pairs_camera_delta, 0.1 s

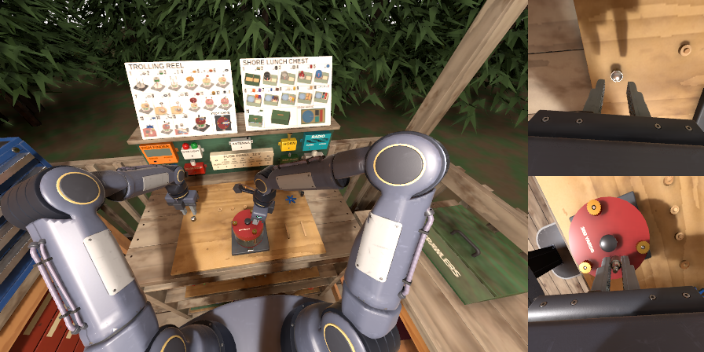R -30 162 665, -20 68 70, 13 -69 71, 15. L -323 156 765, 0 71 70, 100 2 -2, 32. Base. Camera 723, 0 -71 -70

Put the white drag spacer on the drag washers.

R: position x=+0 y=+1 z=+1 rotation rx=+0.1 ry=+0.1 rz=-0.1 grip=+15 | L: position x=+0 y=+0 z=+0 | base forward=+0 left=+0 turn_left=+0.0
